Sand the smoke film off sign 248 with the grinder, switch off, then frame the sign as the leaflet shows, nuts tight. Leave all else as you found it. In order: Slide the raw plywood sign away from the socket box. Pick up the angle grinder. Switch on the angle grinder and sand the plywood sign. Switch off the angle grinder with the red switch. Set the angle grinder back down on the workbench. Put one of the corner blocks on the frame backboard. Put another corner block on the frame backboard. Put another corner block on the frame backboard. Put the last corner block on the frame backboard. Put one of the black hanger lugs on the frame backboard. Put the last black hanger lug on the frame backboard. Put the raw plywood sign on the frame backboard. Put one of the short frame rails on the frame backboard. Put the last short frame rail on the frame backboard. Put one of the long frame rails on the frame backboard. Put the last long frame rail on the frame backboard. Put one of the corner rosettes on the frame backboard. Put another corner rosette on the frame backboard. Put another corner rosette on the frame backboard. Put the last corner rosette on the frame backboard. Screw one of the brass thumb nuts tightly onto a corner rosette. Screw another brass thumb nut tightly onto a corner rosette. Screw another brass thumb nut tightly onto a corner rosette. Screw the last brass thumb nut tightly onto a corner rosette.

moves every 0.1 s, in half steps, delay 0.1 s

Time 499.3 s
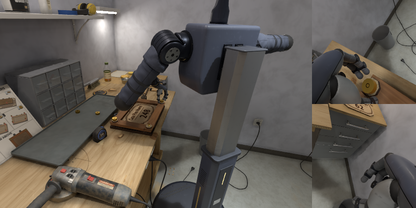C526 R618607586500600500440500580017t515524625i515569626m506544574r491540566l479539560e686527516 L515630528500600500431500428043t517485625i524426625m506426625r490459565l479461559e464594441

hold
Lt500497500
hold
L503500503
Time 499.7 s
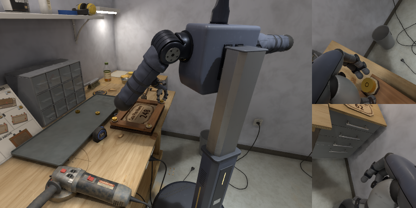C526 R618607586500600500440500580017t515524625i515569626m506544574r491540566l479539560e686527516 L515630528500600500431500428039t515481624i524426625m506426625r490459565l479461559e464594441

L506500506
L506500519
L501500532
L506500536
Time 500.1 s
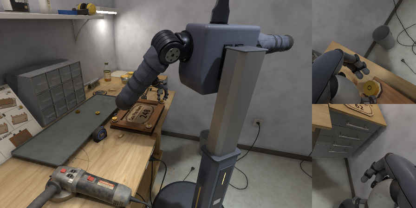C526 R618606586500600500440500580017t515524625i515569626m506544574r491540566l479539560e686527516 L515630531500600500431500428042t516483625i524426625m506426625r490459565l479461559e465594443

L517500531
L525500519t501495499
L534500506t502494499
L533498490t504495499
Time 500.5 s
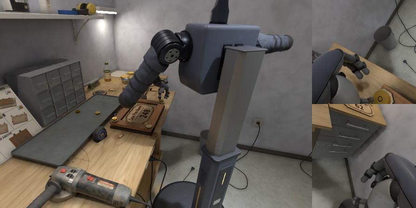C526 R618607586500600500440500580017t515524625i515569626m506544574r491540566l479539560e686527516 L519630537500600500431500428040t512481624i524426625m506426625r490459565l479461559e468594449

L527498478t505497500
L516502467
L502502463t506503501
L487502466t505506501
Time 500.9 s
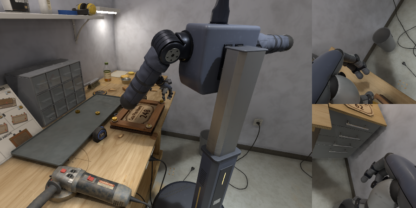C526 R618607586500600500440500580017t515524625i515569626m506544574r491540566l479539560e686527516 L524630533500600500431500428031t515473623i524426625m506426625r490459565l479461559e470596448

L473504476t503508501
L465504492t500509501
L464502506t496509501
L472500520t494506501
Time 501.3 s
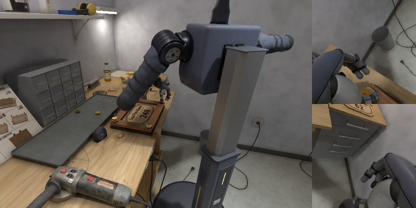C526 R618607585500600500440500580017t515524625i515569626m506544574r491540566l479539560e686527516 L519630529500600500431500428039t522480624i524426625m506426625r490459565l479461559e467595443

L483500530t493503500
L499500534t493498500
L513500528t496496500
L524500517t498495500
